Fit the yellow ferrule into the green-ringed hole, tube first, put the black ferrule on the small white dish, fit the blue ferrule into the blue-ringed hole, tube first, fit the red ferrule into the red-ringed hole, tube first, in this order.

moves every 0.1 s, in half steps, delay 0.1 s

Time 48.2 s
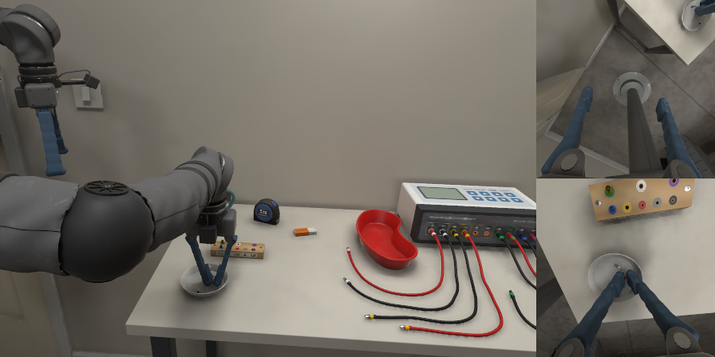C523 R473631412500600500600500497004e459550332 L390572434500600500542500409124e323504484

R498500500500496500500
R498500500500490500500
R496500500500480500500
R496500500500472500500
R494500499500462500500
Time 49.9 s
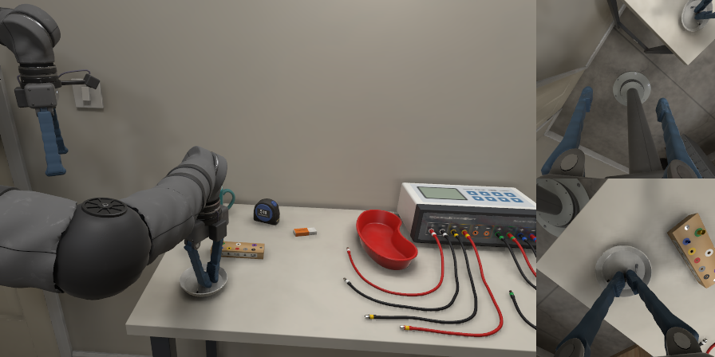C523 R470631411500600500551500586004e458554330 L390572434500600500542500409124e323504484

R498502498500480500500
R498498498
R498494500500496500500
R500490500500494500500
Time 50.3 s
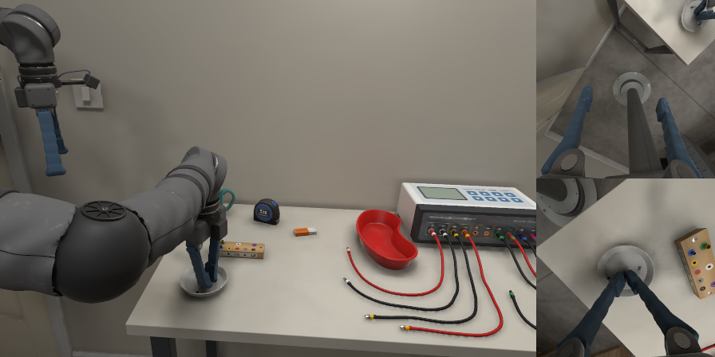C523 R470630411500600500541500591004e458555329 L390572434500600500542500409124e323504484

R500488502500486500508
R500492500500466500500
R500498502500446500500
R498500500500430500500
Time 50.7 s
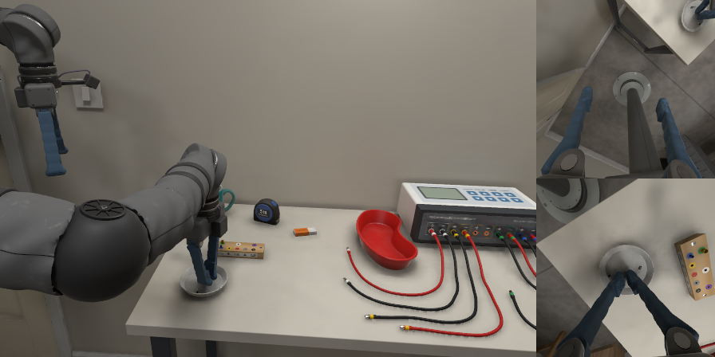C523 R470629411500600500529500596004e458555329 L390572434500600500542500409124e323504484

R498500502500422500500
R498500500500418500500
R498502500500418500500
R498502500500418500500
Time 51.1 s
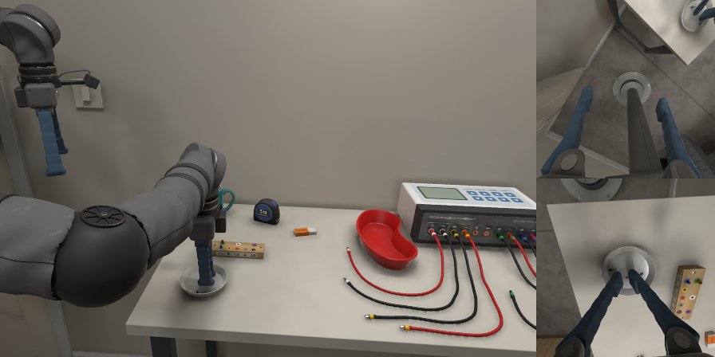C523 R470629411500600500482500598012e458557329 L390572434500600500542500409124e323504484

R498500502500422500500
R498502500500434500500
R498502500500450502500
R500502500500470500500
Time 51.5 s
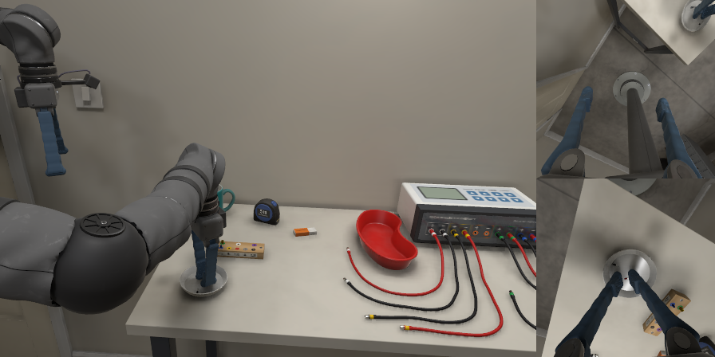C523 R469629411500600500440500580012e457559329 L390572434500600500542500409124e323504484

hold
hold
hold
R504500497498508500500
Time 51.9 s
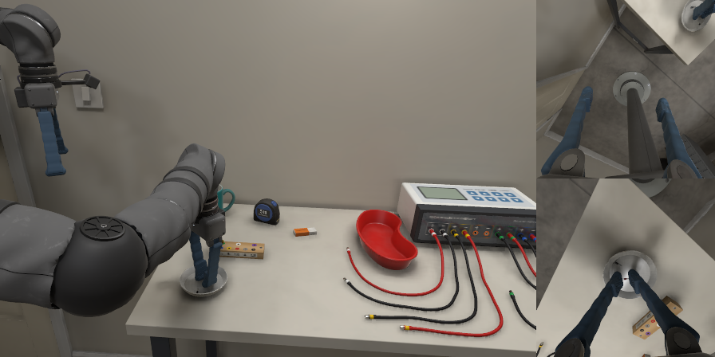C523 R469629411500600500433500574012e457559329 L390572434500600500542500409124e323504484

R509502495498514498500
R509504495498514498500e502492502
R506506497
R502506498
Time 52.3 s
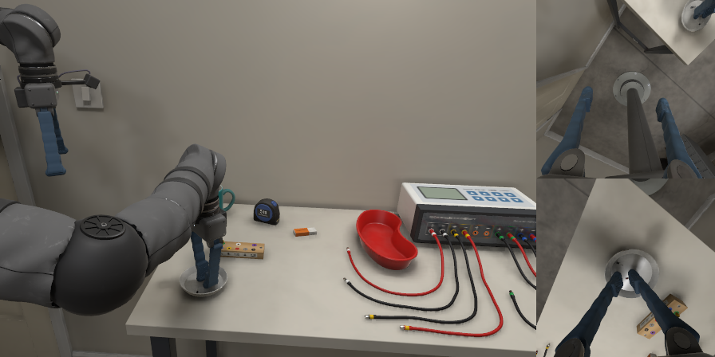C523 R471630411501600499438502579012e457558329 L390572434500600500542500409124e323504484

R500506500
hold
hold
R500502502
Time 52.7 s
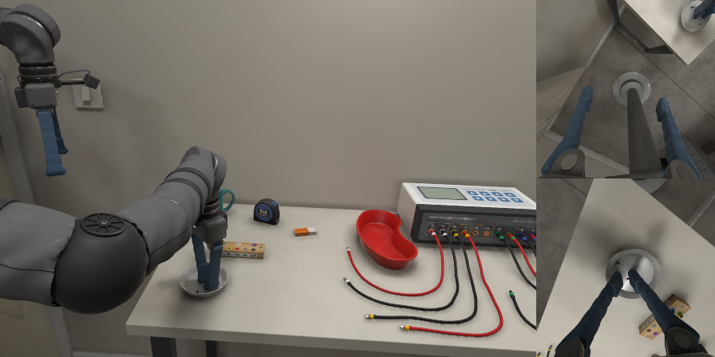C523 R471630411501600499439502579012e457558329 L390572434500600500542500409124e323504484

R498502502
R498502504
hold
R498502504
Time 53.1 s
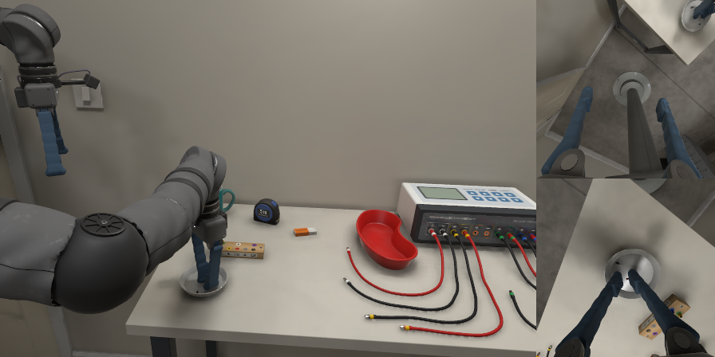C523 R471630411501600499439502579012e457558329 L390572434500600500542500409124e323504484

hold
R498502502
R498502502
hold
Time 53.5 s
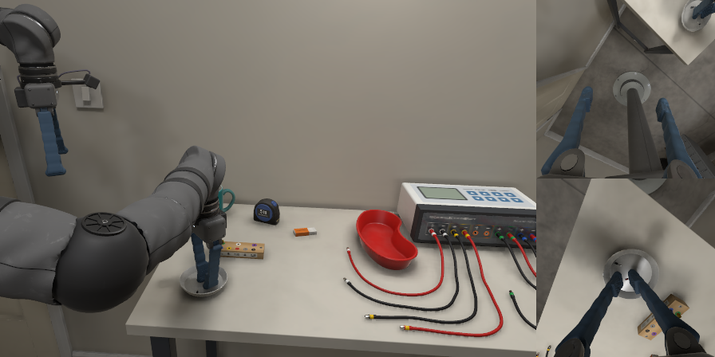C523 R470630411501600499439502579012e457558330 L390572434500600500542500409124e323504484

R498502502
hold
hold
hold
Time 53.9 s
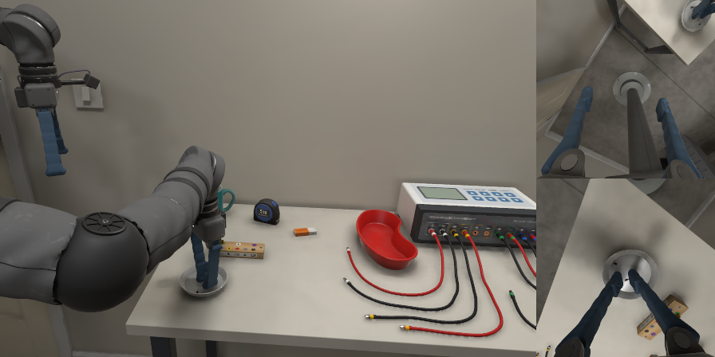C523 R470631412501600499439502579012e457558330 L390572434500600500542500409124e323504484

hold
hold
R500502500
R500502502
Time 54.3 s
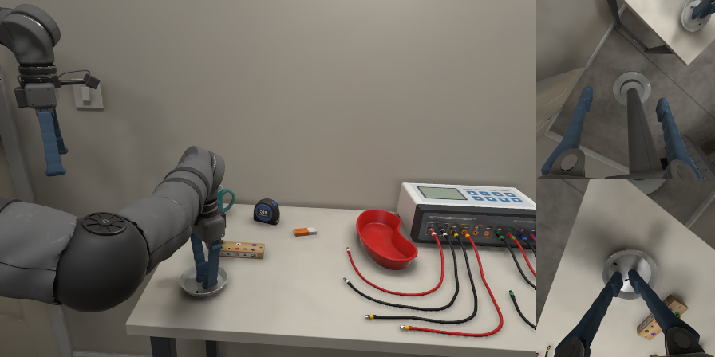C523 R470631412501600499439502579012e457558330 L390572434500600500542500409124e323504484

hold
R500504502
hold
hold
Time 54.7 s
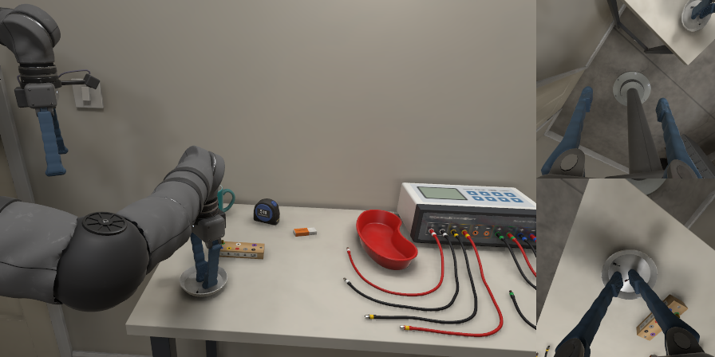C523 R470631412501600499439502579012e457558331 L390572434500600500542500409124e323504484

hold
hold
hold
R500502500
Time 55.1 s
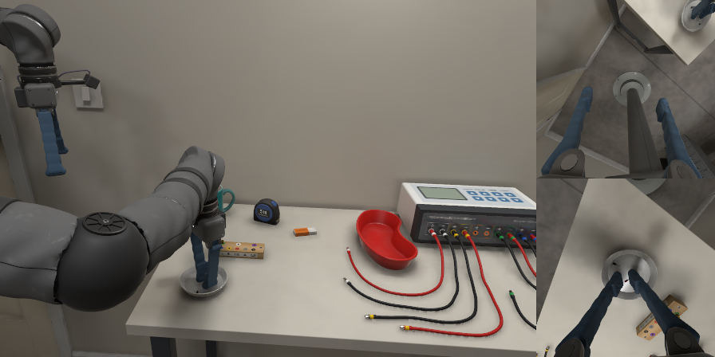C523 R470631412501600499439502579012e457558331 L390572434500600500542500409124e323504484

hold
hold
R500502500
hold
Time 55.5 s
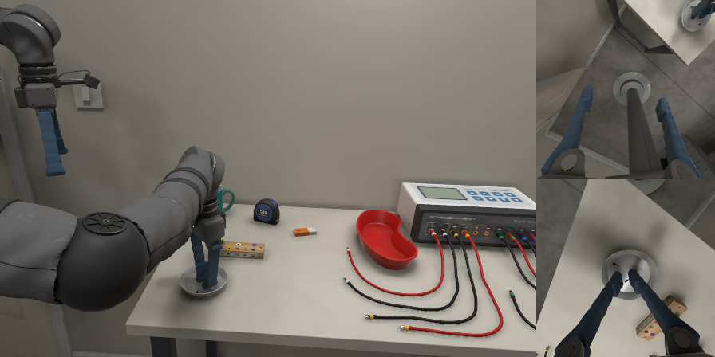C523 R470631412501600499439502579012e457559331 L390572434500600500542500409124e323504484

hold
hold
hold
hold
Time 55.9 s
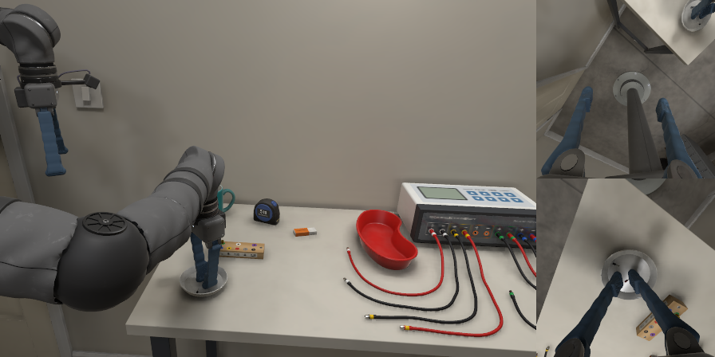C523 R470631412501600499439502579012e457559331 L390572434500600500542500409124e323504484

R498504502
R498506502500500500495
hold
R498506504
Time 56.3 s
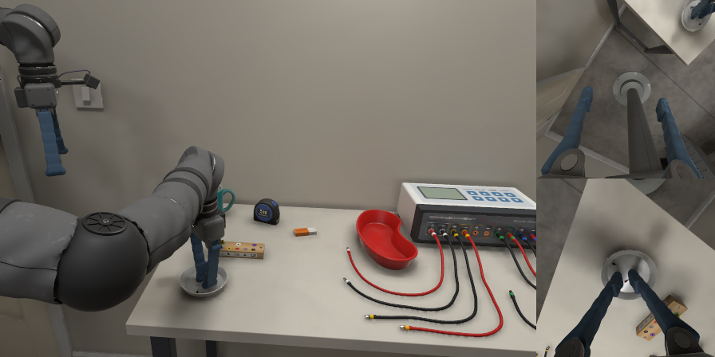C523 R470631412501600499439502579011e457559331 L390572434500600500542500409124e323504484

hold
R498506504498500500497
R498506502
hold
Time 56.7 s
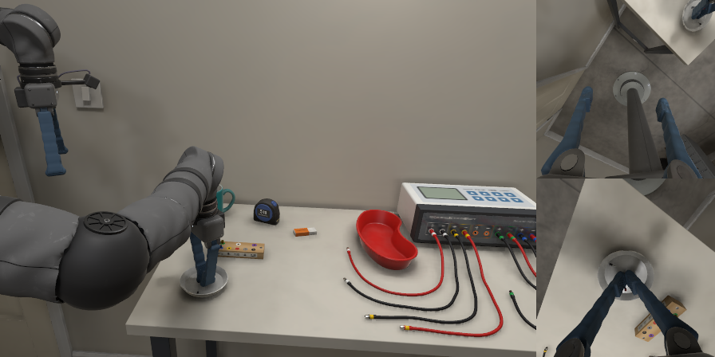C523 R469631413501600498439502579000e457559332 L390572434500600500542500409124e323504484

R498504502500500500506
hold
hold
hold
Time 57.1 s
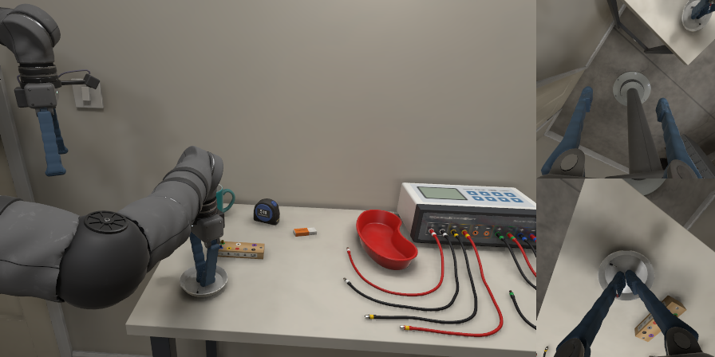C523 R469631413501600498439502579001e457559332 L390572434500600500542500409124e323504484

hold
R500500500
R500496500498500500500
R500494498491500493500
R500492498483500488500
R500492496474500481500
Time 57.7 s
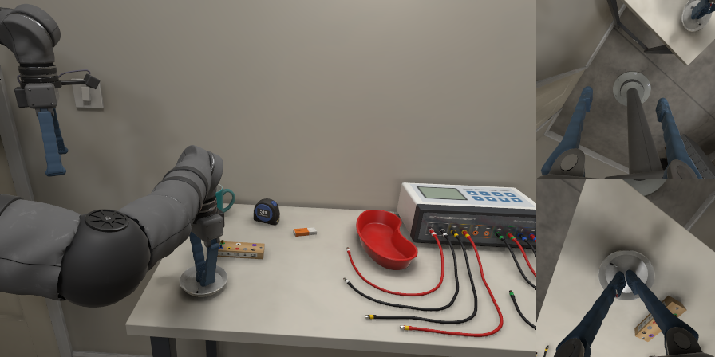C523 R469631413503600495439506579002e457558334 L390572434500600500542500409124e323504484

R501492494469500476500
R501494494465500471500
R501494494465500471500
R503494494469500476500
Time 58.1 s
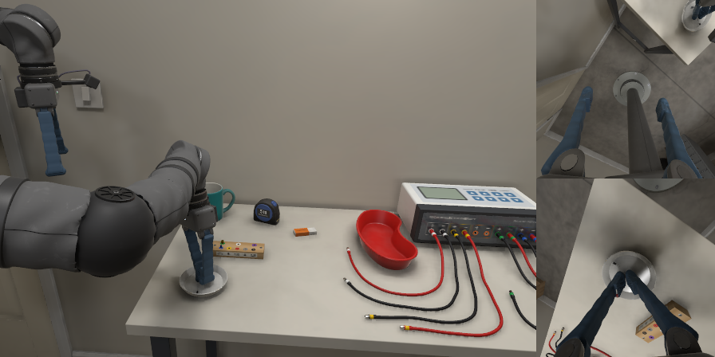C523 R469630412518596477441529576002e455555346 L390572434500600500542500409124e323504484

R502494496476500481500
R502496498485500488500
hold
hold
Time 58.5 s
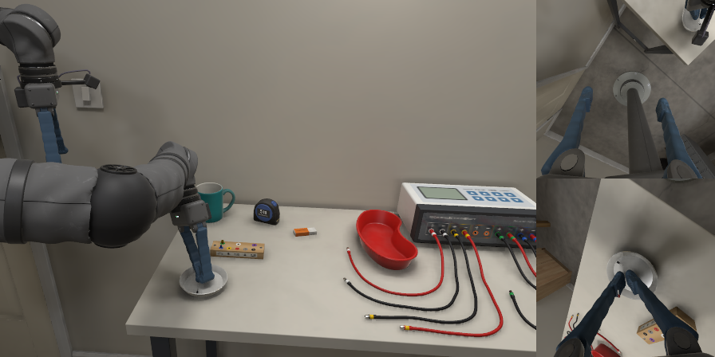C523 R469629411527590465445544571002e454553352 L390572434500600500542500409124e323504484

hold
R500500500506514497500
R498500500511532491500
R498500500520554484497
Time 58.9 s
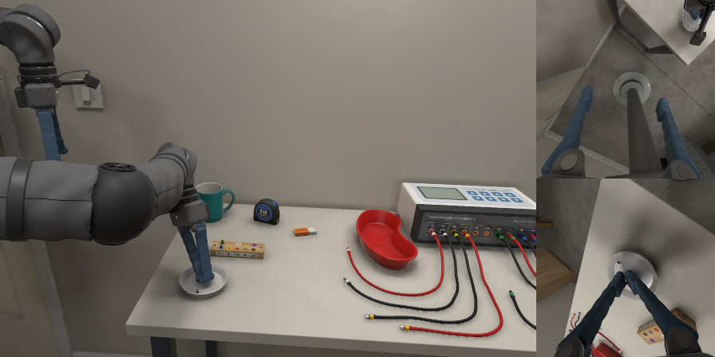C523 R469629411527589465449545574002e454552352 L390572434500600500542500409124e323504484

R498500502527570481500
R498502500529580479500
R498502500529582479500
R498500502529582479500
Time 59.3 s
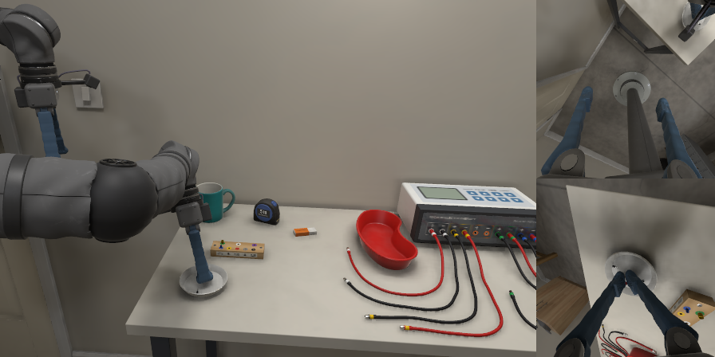C523 R469629411523592468490535593002e455550350 L390572434500600500542500409124e323504484

R498498502529580479500
R498500502527580481500
R498502500524578483500
R498500502524578485500
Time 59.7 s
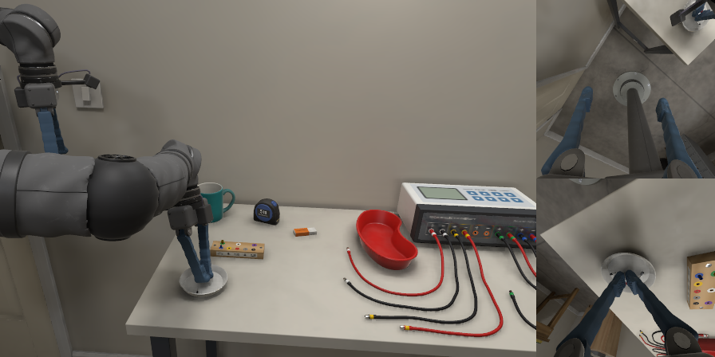C523 R469629411520594473540517590001e456548348 L390572434500600500542500409124e323504484

R496500501524578487500
R498500500524580487500
R498500500522582489500
R498500500522582489500
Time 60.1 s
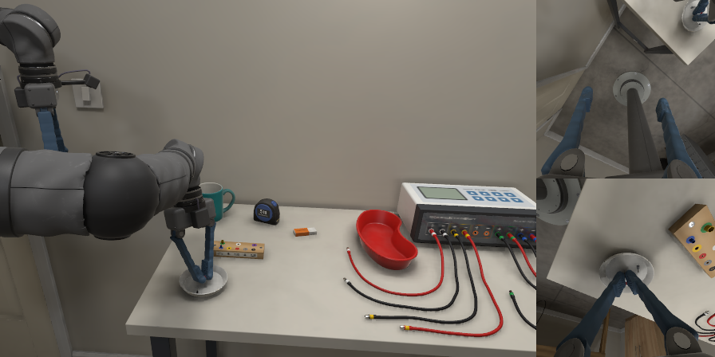C523 R468629411517596477575502566001e457546345 L390572434500600500542500409124e323504484

R496500501521582491500
R498500502521584491500
R498500502519586492500
R498500502519586492500
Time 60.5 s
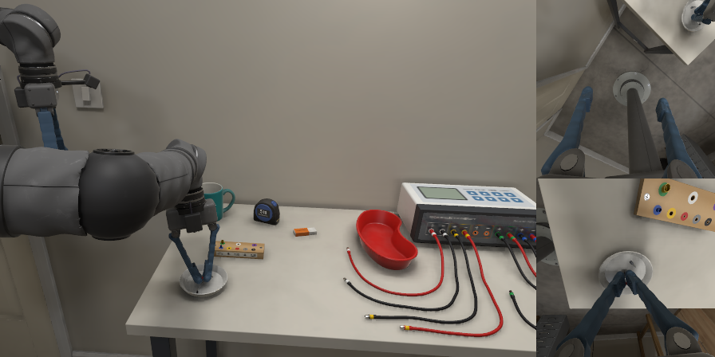C523 R468629412513598483598489514001e458544342 L390572434500600500542500409124e323504484

R498500500517586494500
R498500500517586494500
R498500502517588496500
R496500501516588498500
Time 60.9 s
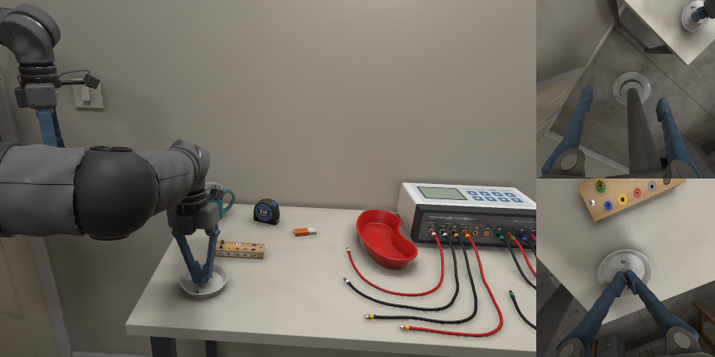C523 R467629412509599488591487461001e459542339 L390572434500600500542500409124e323504484

R498500502514588498500
R498500500512588500500
R498500502512588500500
R498500500512586501500e504484486
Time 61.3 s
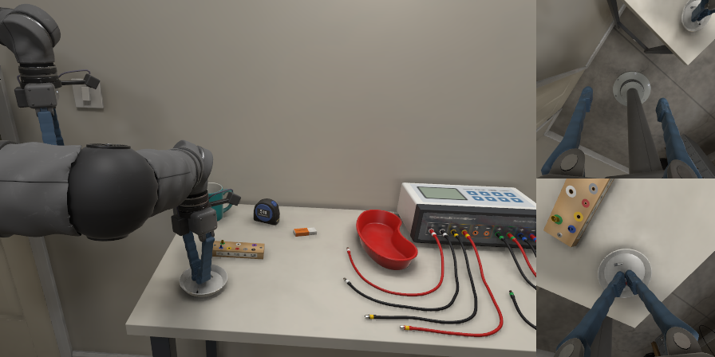C523 R467629412506600492563490423001e459541337 L390572434500600500542500409124e323504484

R498500502512586501500
R498500502510588503500
R498502500509586505500
R498502500508580503500
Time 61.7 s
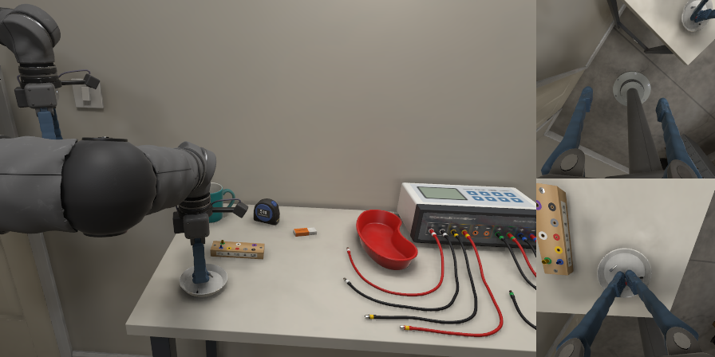C523 R466629412501600497507497400001e460538334 L390572434500600500542500409124e323504484

R498506500504568502500
R498508502502548500500
R500510502500526500500
R500506500500510500500
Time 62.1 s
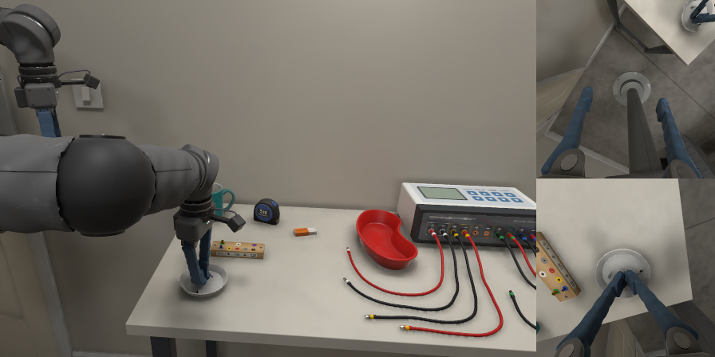C523 R466630412500600500471500404001e460538334 L390572434500600500542500409124e323504484

R500504498500502500505
hold
hold
hold
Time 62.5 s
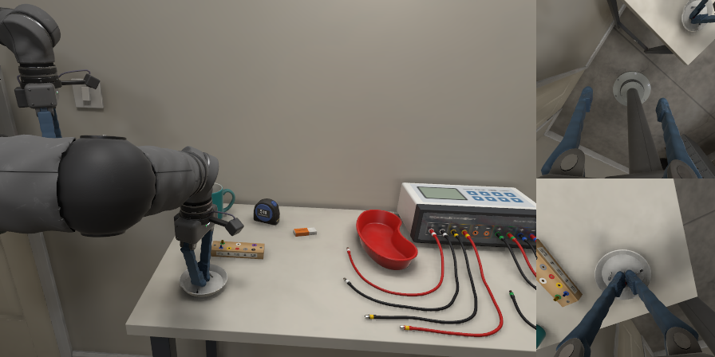C523 R466631412500600500467500406008e460538334 L390572434500600500542500409124e323504484

hold
R500500500500500500497
hold
R500500500500500500496
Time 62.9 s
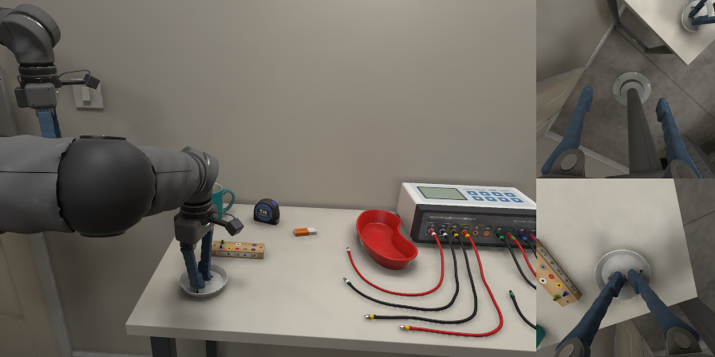C523 R466631412500600500467500406011e460538334 L390572434500600500542500409124e323504484

R500500500500500500504
hold
hold
R500496500
R500490500
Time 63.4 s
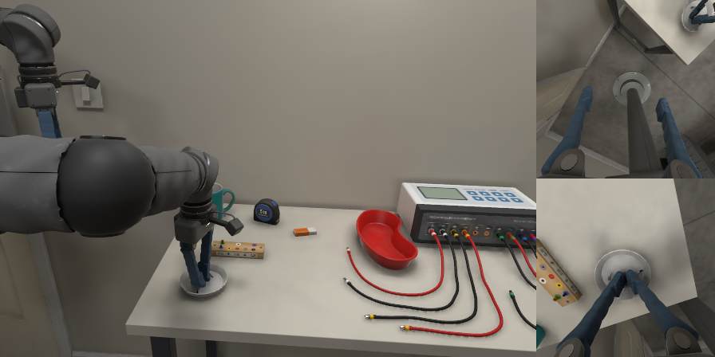C523 R466631412500600500467500406005e460538333 L390572434500600500542500409124e323504484

R500488502500494500500
R500490502500486500507
R500494502500466500500
R500496502500446500500
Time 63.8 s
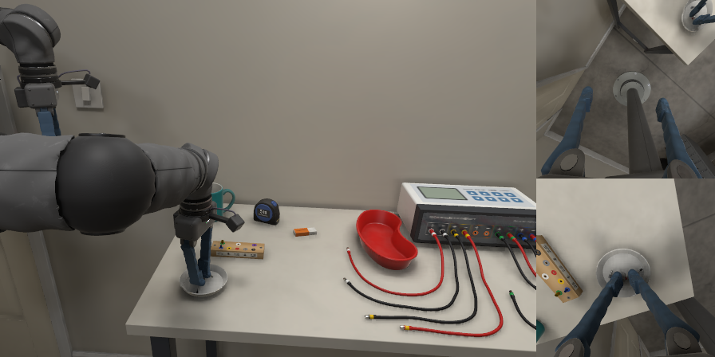C523 R466629412500600500475500403012e460537333 L390572434500600500542500409124e323504484

R500498502500430500500
R500500502500422500500
R500500502500420500500
R500502502500420500500
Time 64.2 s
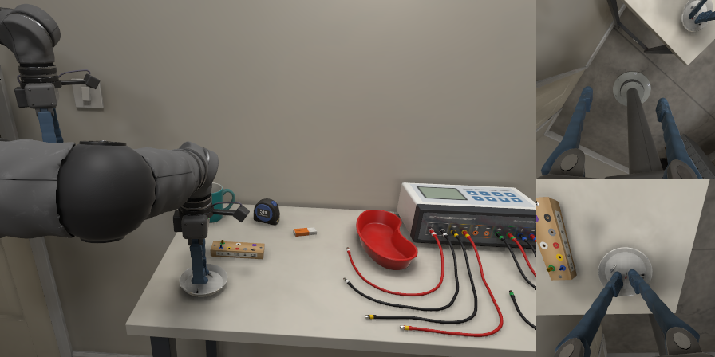C523 R466629413500600500514500401012e460539333 L390572434500600500542500409124e323504484

R500502502500418500500
R500502502500418500500
R498500502500418500500
R498502500500418500500
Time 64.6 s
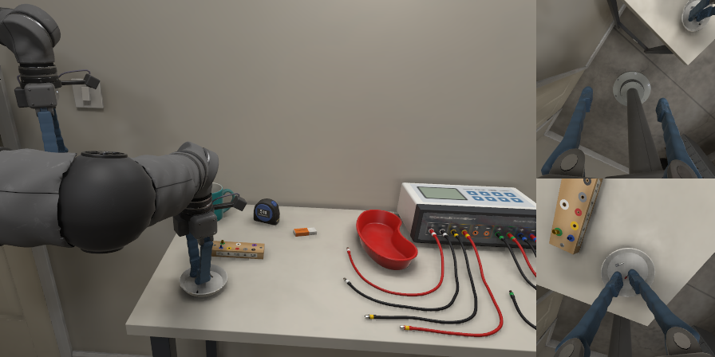C523 R466629413500600500565500424012e460543333 L390572434500600500542500409124e323504484

R500500502500418500500
R500502502500422500500
R500500502500434500500
R500500502500450500500
